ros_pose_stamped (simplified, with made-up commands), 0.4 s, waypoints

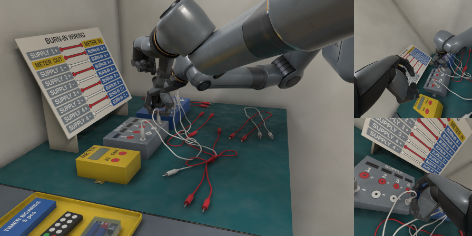R 578 -142 74, 4 -1 -100, 94 -35 4, 0, tips 16 36 104, 25 56 107, 6 44 67, -13 40 60. L 498 119 262, 31 -33 -89, -63 64 -45, 7, tips 17 -30 108, 25 -63 109, 6 -44 75, -13 -40 66. Base. Camera 252 762 424, 26 -90 -35, -96 -28 0
right_pose: {position: {x: 0.5785, y: -0.1416, z: 0.0736}, orientation: {x: 0.820, y: 0.572, z: 0.012, w: 0.014}}
right_gripper: {position: 0.0000}
right_thumb: {thumb_x: 0.0162, thumb_y: 0.0364, thumb_z: 0.1043}
right_index: {index_x: 0.0248, index_y: 0.0555, index_z: 0.1067}
right_middle: {middle_x: 0.0056, middle_y: 0.0439, middle_z: 0.0674}
right_ring: {ring_x: -0.0133, ring_y: 0.0402, ring_z: 0.0597}
left_pose: {position: {x: 0.4984, y: 0.1189, z: 0.2620}, orientation: {x: -0.367, y: 0.901, z: -0.215, w: 0.083}}
left_gripper: {position: 0.0072}
left_thumb: {thumb_x: 0.0174, thumb_y: -0.0299, thumb_z: 0.1079}
left_index: {index_x: 0.0254, index_y: -0.0631, index_z: 0.1091}
left_middle: {middle_x: 0.0056, middle_y: -0.0441, middle_z: 0.0750}
left_ring: {ring_x: -0.0131, ring_y: -0.0403, ring_z: 0.0665}
base: {forward: 0.0000, left: 0.0000, turn_left: 0.000}

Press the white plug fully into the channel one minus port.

right_pose: {position: {x: 0.5784, y: -0.1434, z: 0.0512}, orientation: {x: 0.821, y: 0.571, z: 0.002, w: 0.010}}
right_thumb: {thumb_x: 0.0202, thumb_y: 0.0556, thumb_z: 0.0969}
right_index: {index_x: 0.0238, index_y: 0.0393, index_z: 0.0974}
right_middle: {middle_x: 0.0056, middle_y: 0.0450, middle_z: 0.0630}
right_ring: {ring_x: -0.0134, ring_y: 0.0422, ring_z: 0.0565}
left_pose: {position: {x: 0.4974, y: 0.1191, z: 0.2611}, orientation: {x: -0.367, y: 0.901, z: -0.215, w: 0.083}}
left_gripper: {position: 0.0075}
left_thumb: {thumb_x: 0.0173, thumb_y: -0.0299, thumb_z: 0.1079}
left_index: {index_x: 0.0257, index_y: -0.0634, index_z: 0.1090}
left_middle: {middle_x: 0.0056, middle_y: -0.0439, middle_z: 0.0747}
left_ring: {ring_x: -0.0132, ring_y: -0.0406, ring_z: 0.0664}
base: {forward: 0.0001, left: 0.0000, turn_left: 0.001}
